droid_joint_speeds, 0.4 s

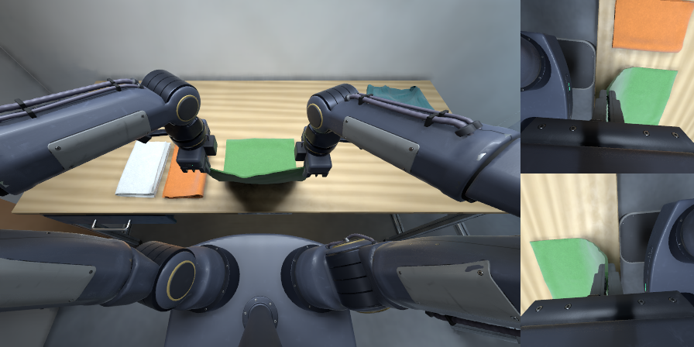R joints -104 13 -81 120 -8 64 -64, 309 -126 1034, 4 -1 -100, -100 0 -4, 3. L joints -13 -1 17 118 -19 72 -53, 307 142 1058, 4 0 -100, 100 1 4, 3. Torso joints 499. Base. Head 0 60. Camera 38 0 1496, 50 0 -87, 0 -100 0

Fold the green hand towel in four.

[-0.02, -0.01, -0.01, 0.00, -0.01, 0.00, 0.01, 1.00, 0.00, -0.01, 0.00, 0.00, 0.00, 0.00, 0.00, 1.00, 0.000, 0.084, 0.001, 0.000, 0.00, 0.00]
